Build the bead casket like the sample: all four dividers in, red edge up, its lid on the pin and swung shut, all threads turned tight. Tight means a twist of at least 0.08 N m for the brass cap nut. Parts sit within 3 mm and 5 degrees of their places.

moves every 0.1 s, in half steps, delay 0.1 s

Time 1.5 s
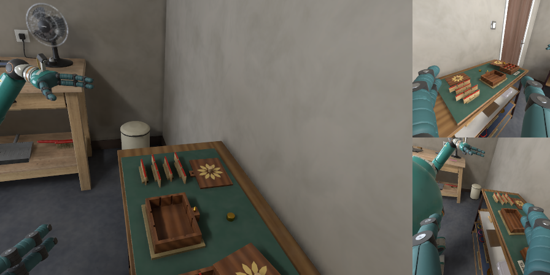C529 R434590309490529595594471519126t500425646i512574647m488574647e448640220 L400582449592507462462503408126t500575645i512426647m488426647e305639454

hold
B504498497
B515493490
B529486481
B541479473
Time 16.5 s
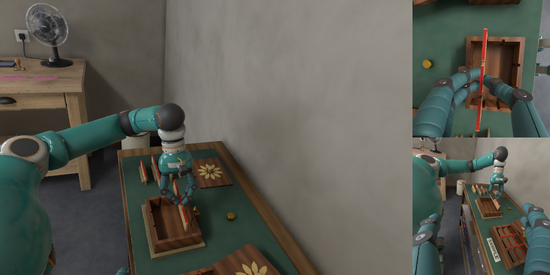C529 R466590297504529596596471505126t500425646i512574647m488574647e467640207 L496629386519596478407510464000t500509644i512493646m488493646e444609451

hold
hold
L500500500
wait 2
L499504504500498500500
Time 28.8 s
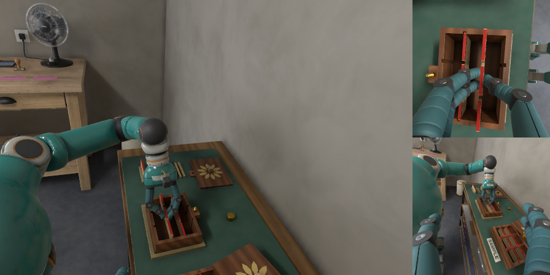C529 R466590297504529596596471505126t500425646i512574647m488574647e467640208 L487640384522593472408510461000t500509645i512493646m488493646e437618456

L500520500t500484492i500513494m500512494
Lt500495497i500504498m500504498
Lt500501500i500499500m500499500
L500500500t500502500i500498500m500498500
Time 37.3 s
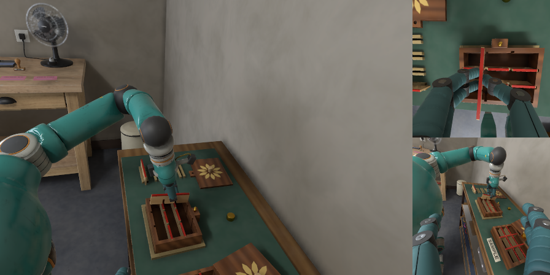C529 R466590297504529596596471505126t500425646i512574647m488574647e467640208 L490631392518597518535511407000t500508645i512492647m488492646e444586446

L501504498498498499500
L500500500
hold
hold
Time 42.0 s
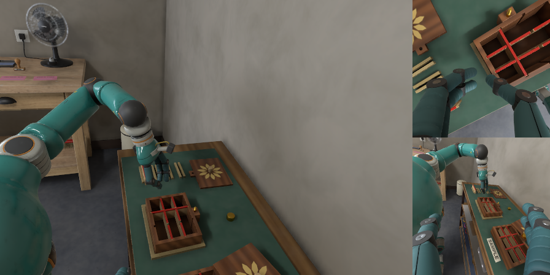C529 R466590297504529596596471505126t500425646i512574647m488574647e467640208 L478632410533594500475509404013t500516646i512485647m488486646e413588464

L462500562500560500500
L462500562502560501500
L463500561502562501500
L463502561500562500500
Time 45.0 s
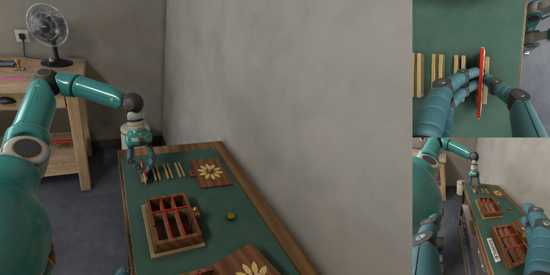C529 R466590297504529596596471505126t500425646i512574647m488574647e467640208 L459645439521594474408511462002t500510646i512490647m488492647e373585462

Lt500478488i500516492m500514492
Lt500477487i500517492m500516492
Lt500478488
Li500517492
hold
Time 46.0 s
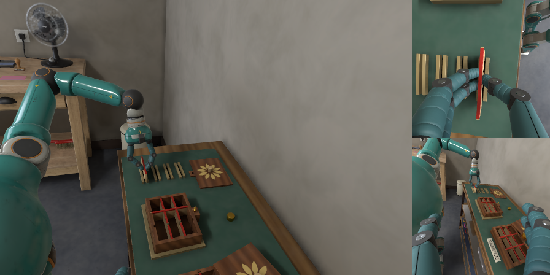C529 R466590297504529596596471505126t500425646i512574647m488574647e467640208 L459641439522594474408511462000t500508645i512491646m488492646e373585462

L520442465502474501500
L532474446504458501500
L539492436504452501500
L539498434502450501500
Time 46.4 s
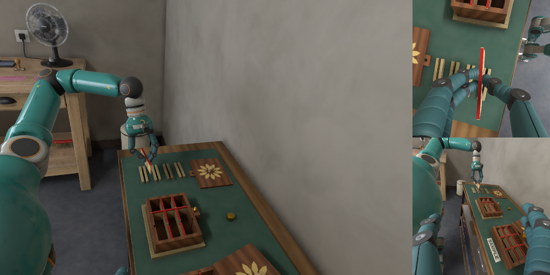C529 R466590297504529596596471505126t500425646i512574647m488574647e467640208 L464629430526595482419511442000t500508645i512491646m488492646e382586465

L539500434502450501500e584510510
L540500432501450503500e598502503
L538498431501450503500e610504494
L538500431501448503500e615504486
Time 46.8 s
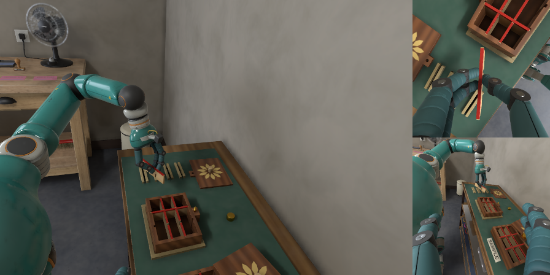C529 R466590297504529596596471505126t500425646i512574647m488574647e467640208 L472629417529595492442511419000t500508645i512491646m488492646e397587466

L539500434499448502500
L541500435500450500500
L539500434501450503500
L539500434501448503500
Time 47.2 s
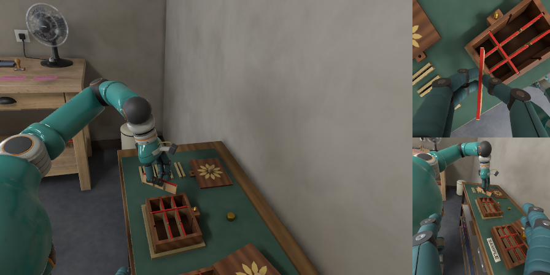C529 R466590297504529596596471505126t500425646i512574647m488574647e467640208 L481629403529596503475511404000t500508645i512491646m488492646e422588460

L539500434499448502500
L539500434499450502500
L538502438499452502500e574484428
L534508442499458502500e559484433
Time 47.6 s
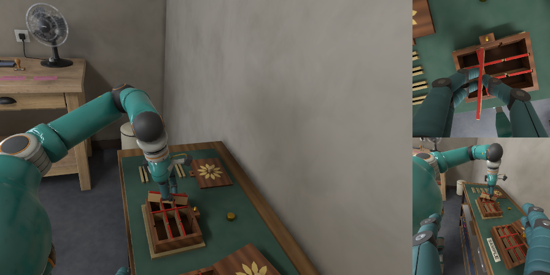C529 R466590297504529596596471505126t500425646i512574647m488574647e467640208 L489629388523596513513511401000t500508645i512491646m488492646e444585446

L524514460499470502500e540496454
L513516477500482500500
L506512491
L501504498498498499500
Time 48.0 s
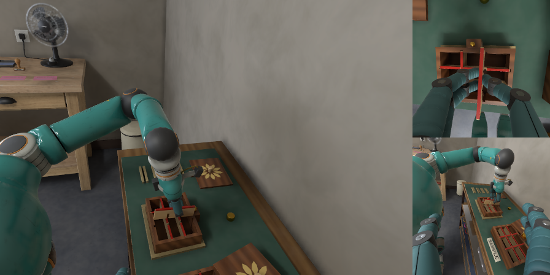C529 R466590297504529596596471505126t500425646i512574647m488574647e467640208 L495631379517597518536511407000t500508645i512491646m488492646e454584435

L500500500
hold
hold
L501506498t500480489i500518491m500517492
L501512498502500501500
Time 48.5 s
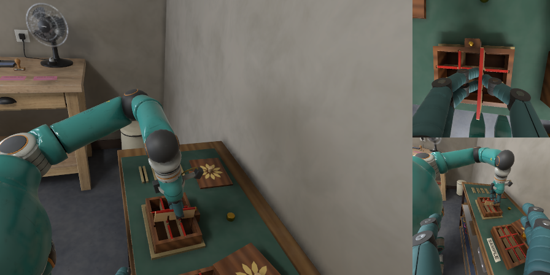C529 R466590297504529596596471505126t500425646i512574647m488574647e467640208 L495632379518597518537510408000t500508645i512491646m488492646e454584435

L503512499
L502510501
L502508501501502498500
L500506500502500494500
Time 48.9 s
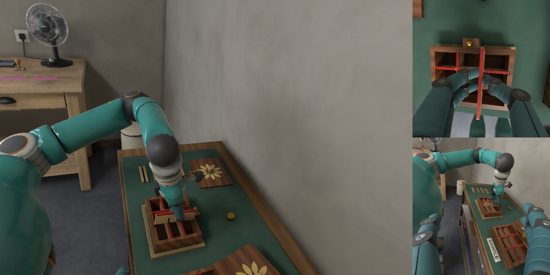C529 R466590297504529596596471505126t500425646i512574647m488574647e467640208 L496634379517597519537511408000t500508645i512491646m488492646e455585435

L500508500503500493500
L498510499504500491500
L498512499502500490500
L498512499501500492500
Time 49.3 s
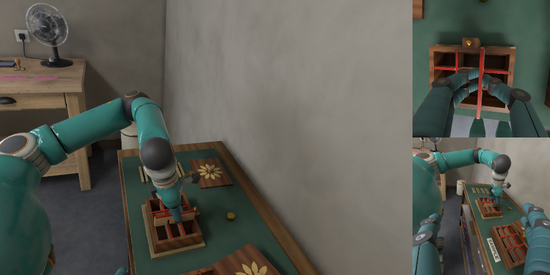C529 R466590297504529596596471505126t500425646i512574647m488574647e467640208 L495635379522595521537511408000t500508645i512492646m488492646e455585435

L500510500501500496500
hold
hold
hold
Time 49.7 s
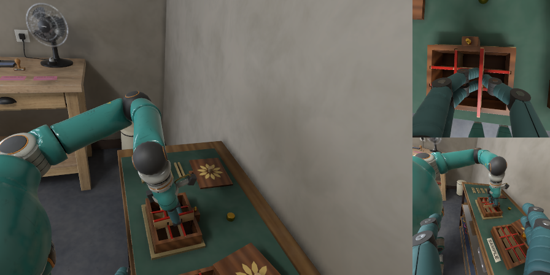C529 R466590297504529596596471505126t500425646i512574647m488574647e467640208 L495636378526594522538511408000t500508645i512491646m488492646e455586435

L504510501
L502516501
L504520501
L502516501t500485492i500513494m500513493
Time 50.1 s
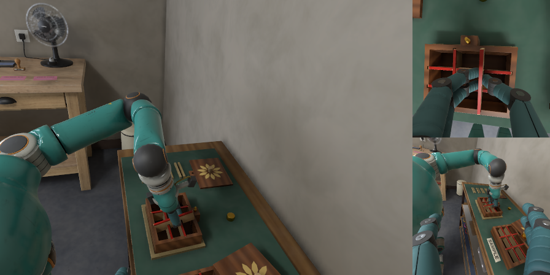C529 R466590297504529596596471505126t500425646i512574647m488574647e467640208 L495638378526594522538511408000t500508645i512491646m488492646e455587435

L500512500t500495498i500505498m500505498
Lt500501500i500499500m500499500
Lt500502500i500498500m500498500
Lt500503500i500497500m500497500
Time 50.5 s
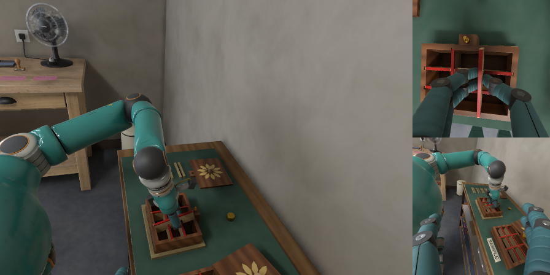C529 R466590297504529596596471505126t500425646i512574647m488574647e467640208 L495640378526594522538511408002t500509645i512490647m488490646e455588436

Lt500504500i500496500m500496500
Lt500506500i500495500m500495500
Li500494500m500497500
hold
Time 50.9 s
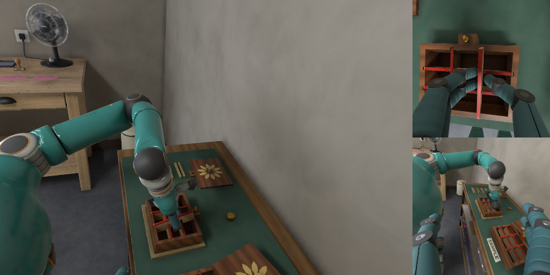C529 R466590297504529596596471505126t500425646i512574647m488574647e467640208 L495640378526594522538511408011t500514645i512486646m488486646e455588436

Li500499500
Li500501500
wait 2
L498498499501500496500
L498496499504500491500
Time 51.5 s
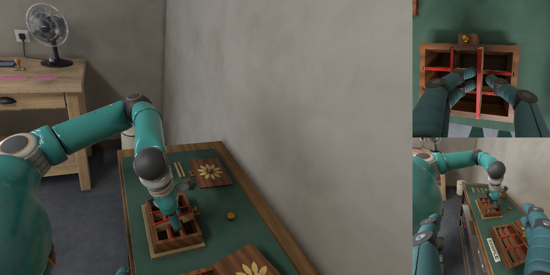C529 R466590297504529596596471505126t500425646i512574647m488574647e467640208 L495640378526594522538511408014t500516645i512484646m488485646e455588436

L497494501505500483500
L496494500506500479500
L494494500507502477500
L496494499506502479500
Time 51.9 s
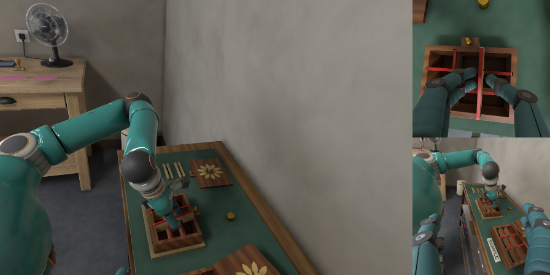C529 R466590297504529596596471505126t500425646i512574647m488574647e467640208 L494639378538589526539510408014t500516645i512484646m488485646e455587436

L498494499507500483500
L498496499504500489500
hold
hold
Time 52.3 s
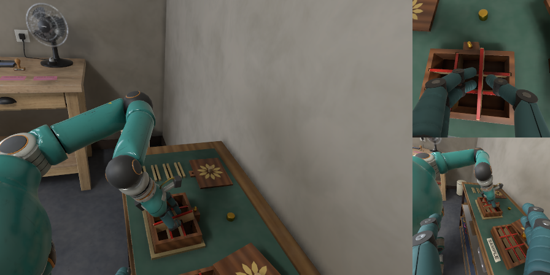C529 R466590297504529596596471505126t500425646i512574647m488574647e467640208 L494638378548583529539509409014t500516645i512484646m488485646e455585435

hold
Lt500495500i500504500m500504500
hold
Lm500504500
Lt500495500i500504500m500505500
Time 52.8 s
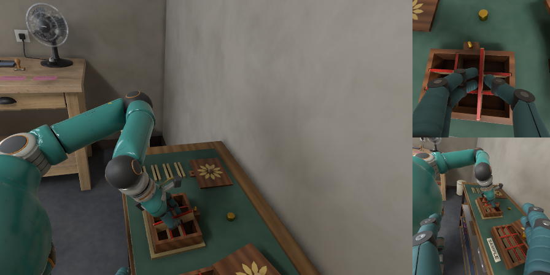C529 R466590297504529596596471505126t500425646i512574647m488574647e467640208 L494638378548583529539509409007t500512645i512487646m488488646e455585435

Lt500495500i500504500
Li500504500m500505500
Lt500499500i500499500m500501500
Lt500492496i500506498m500507497
Lt500484491i500512494m500513493
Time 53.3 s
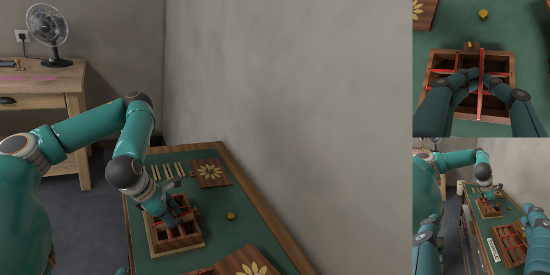C529 R466590297504529596596471505126t500425646i512574647m488574647e467640208 L494638378548583529539509409002t500510646i512490647m488491647e455585435

Lt500478487i500517492m500517491
Lt500480488
Lt500480489m500517492
hold
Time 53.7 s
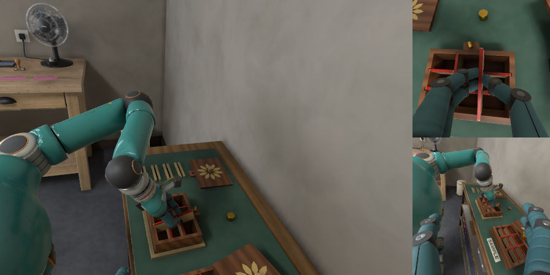C529 R466590297504529596596471505126t500425646i512574647m488574647e467640208 L494638378548583529539509409000t500507645i512491646m488492646e455585435

hold
L500498500499500502500
L500494500498500506500
L502492501496498511500
L502490501494498515500
L502488501493500517500
